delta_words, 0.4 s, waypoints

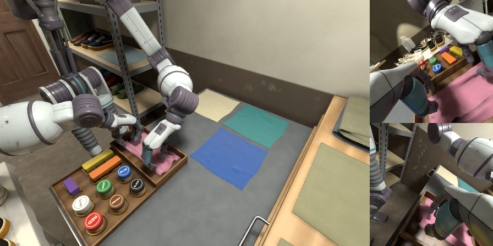R -253 550 549, -2 100 -2, 67 3 75, 32, tips 21 32 153, 30 84 154, 6 84 155. L -118 550 442, -7 99 -9, 66 11 74, 31, tips 21 -32 153, 30 -84 154, 6 -84 155. Base. Camera 606, -1 64 77, 100 2 0

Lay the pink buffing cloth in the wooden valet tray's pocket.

R left 1 down 23 near 2 tipnear 1 tipleft 1 close 1t501500500i500500500m500500500 L left 1 down 23 near 5 tipnear 1 tipleft 1 open 1t500500500i500500500m500500500 B500500500
